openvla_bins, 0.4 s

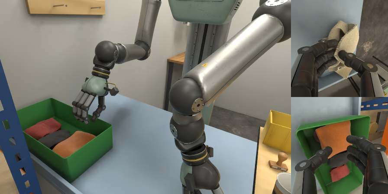R -198 71 616, -28 96 6, -48 -9 -87, 30, tips 0 -25 145, 23 23 147, 0 23 146, -23 23 147. L 159 285 442, 28 95 16, 72 -9 -69, 2, tips 0 6 140, 23 -12 144, 0 -13 144, -23 -12 144. Base. Camera 506, 5 -90 -44

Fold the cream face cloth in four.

128 128 128 128 128 128 62 128 128 128 128 128 128 128 128 128 128 128 128 130 128 126 128 128 128 0 128 125 127 128 130 128 128 131 127 128 131 127 128 128 128
